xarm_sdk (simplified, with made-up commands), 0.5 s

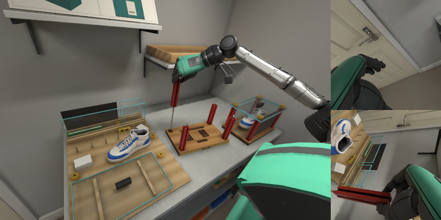R 499 -478 298, 64 -20 -74, 32 95 2, 7, tips 15 30 124, 16 60 125, 6 45 63, -10 43 56, -22 41 51. L 445 285 371, 0 1 -100, -100 0 0, 96, tips 15 12 123, 21 -106 124, 4 -106 125, -13 -107 122, -28 -104 102. Base. Head -42 26. Camera 128 -61 491, 61 -60 -52, -66 -75 9
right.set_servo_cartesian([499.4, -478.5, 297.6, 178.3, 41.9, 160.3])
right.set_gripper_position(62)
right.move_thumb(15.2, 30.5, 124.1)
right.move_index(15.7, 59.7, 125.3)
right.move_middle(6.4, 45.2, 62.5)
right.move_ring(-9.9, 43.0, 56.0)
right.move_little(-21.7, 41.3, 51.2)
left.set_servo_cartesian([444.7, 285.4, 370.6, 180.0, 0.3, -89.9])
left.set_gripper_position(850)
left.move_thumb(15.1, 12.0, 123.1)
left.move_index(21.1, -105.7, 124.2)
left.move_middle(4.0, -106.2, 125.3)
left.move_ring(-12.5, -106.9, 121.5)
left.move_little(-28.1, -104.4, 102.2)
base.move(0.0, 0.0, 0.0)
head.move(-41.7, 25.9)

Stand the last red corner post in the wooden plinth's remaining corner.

right.set_servo_cartesian([498.8, -478.2, 286.1, 178.7, 41.8, 160.1])
right.set_gripper_position(0)
right.move_thumb(19.2, 64.8, 108.5)
right.move_index(22.6, 25.8, 107.4)
right.move_middle(6.4, 45.4, 63.1)
right.move_ring(-10.1, 43.3, 55.7)
right.move_little(-21.3, 41.3, 51.2)
left.set_servo_cartesian([444.6, 285.5, 370.6, 180.0, 0.3, -89.9])
